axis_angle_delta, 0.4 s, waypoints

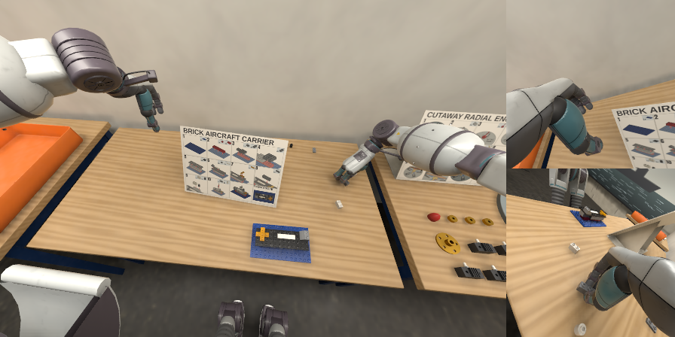R 647 -364 25, 0 0 -100, -52 86 0, 10, tips 22 44 153, 29 74 155, 6 74 154. L 589 386 350, 0 0 -100, -93 -36 0, 69, tips 21 -13 153, 30 -103 155, 6 -102 154. Base. Camera 150 9 734, 58 7 -81, 12 -99 0

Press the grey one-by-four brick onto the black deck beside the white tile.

right position: -0.8 0.6 2.4; gripper: 0.0; thumb: 0.3 2.8 -1.1; index: 0.0 -2.0 -0.7; middle: 0.1 -1.0 -0.4
left position: 0.0 0.0 0.0; rotation: -0.64 0.10 0.76 0.4; gripper: 6.8; thumb: -0.1 0.1 0.0; middle: 0.0 0.0 0.0
base: 0.0 0.0 0.0
